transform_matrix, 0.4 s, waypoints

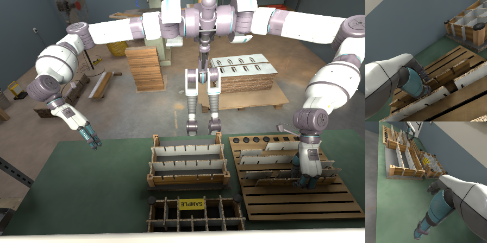R 624 -575 186, 0 0 -100, 66 75 0, 119, tips 21 -14 152, 30 130 154, 6 130 155. L 803 299 72, 5 0 -100, -100 1 -5, 9, tips 21 -44 154, 30 -74 154, 6 -72 155. Base. Camera 1138 -123 772, -70 -4 -71, 1 100 -6
right matrix: -0.750 0.661 0.000 0.624 0.661 0.750 -0.005 -0.575 -0.003 -0.004 -1.000 0.186; gripper: 0.119; thumb: 0.021 -0.014 0.152; index: 0.030 0.130 0.154; middle: 0.006 0.130 0.155
left matrix: -0.005 -0.999 0.050 0.803 -1.000 0.005 -0.002 0.299 0.002 -0.050 -0.999 0.072; gripper: 0.009; thumb: 0.021 -0.044 0.154; index: 0.030 -0.074 0.154; middle: 0.006 -0.072 0.155
base: 0.000 0.000 0.000

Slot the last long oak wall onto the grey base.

right matrix: -0.750 0.661 0.000 0.624 0.661 0.750 -0.004 -0.575 -0.003 -0.003 -1.000 0.186
left matrix: -0.005 -0.999 0.051 0.803 -1.000 0.005 -0.002 0.299 0.002 -0.051 -0.999 0.072; gripper: 0.000; thumb: 0.021 -0.047 0.154; index: 0.030 -0.067 0.154; middle: 0.006 -0.070 0.155
